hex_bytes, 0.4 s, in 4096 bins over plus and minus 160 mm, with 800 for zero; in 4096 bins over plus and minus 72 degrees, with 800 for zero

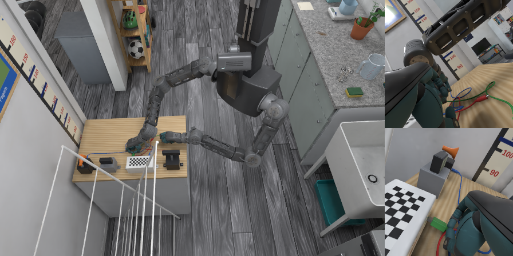R -403 1497 810, -9 98 -20, -100 -8 4, 0, tips 16 42 107, 18 56 110, 6 45 63, -10 43 56. L -212 1448 869, -62 78 3, 78 62 -9, 11, tips 18 -28 106, 17 -66 108, 6 -43 74, -10 -40 66. Base. Camera 1524, -2 83 55, 100 2 0

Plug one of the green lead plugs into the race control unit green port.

7828257FA7F7808802FFF80081A7D980D7E77D9800800800800800800800800800800800800E0A800800800800800800800800800800800800801801802
